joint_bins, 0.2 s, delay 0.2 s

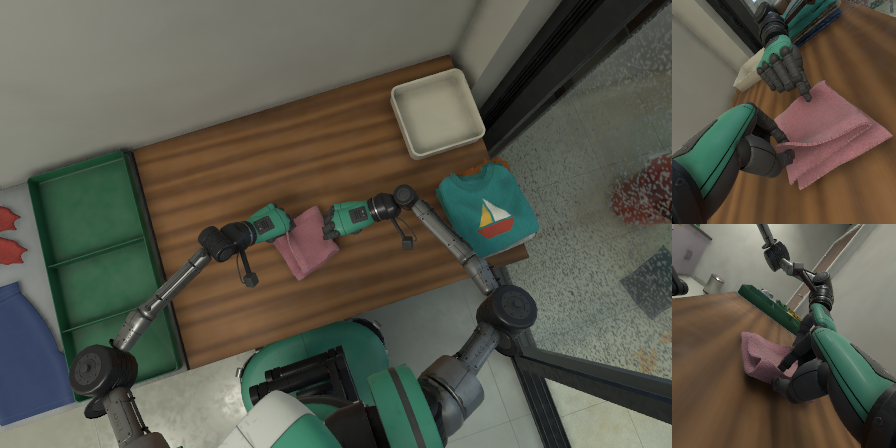R joints 48 64 -55 89 144 -65 -96, 456 -191 36, 0 56 -83, 2 83 56, 1, tips 17 33 124, 16 53 125, 7 45 63, -10 43 56, -22 42 51. L joints 76 26 -80 90 86 -44 -23, 504 -94 41, 3 -18 -98, -21 96 -19, 0, tips 16 -39 123, 17 -54 124, 7 -45 63, -10 -43 56, -22 -42 51. Torso joints 203. Base. Camera 301 -155 1164, 16 -5 -99, -32 -95 0

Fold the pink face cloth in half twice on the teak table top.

128 128 128 128 128 128 128 0 128 128 128 128 128 128 128 128 128 128 128 128 128 128 128 123 135 131 134 130 134 125 0 128 128 128 128 128 128 128 128 128 128 128 128 128 128 128 128 128 128 128
